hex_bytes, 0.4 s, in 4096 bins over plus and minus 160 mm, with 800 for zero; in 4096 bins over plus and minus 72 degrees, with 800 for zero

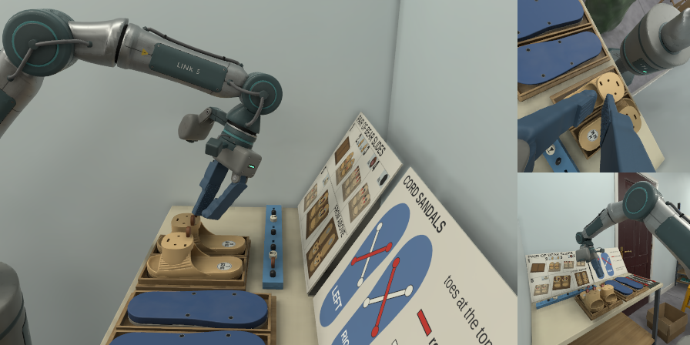R -107 376 833, -44 89 -15, -66 -20 73, 13. Base. Camera 517, 0 34 94, 100 0 0

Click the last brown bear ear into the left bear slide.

70D6BB78C6626F3BD5DA9800800800
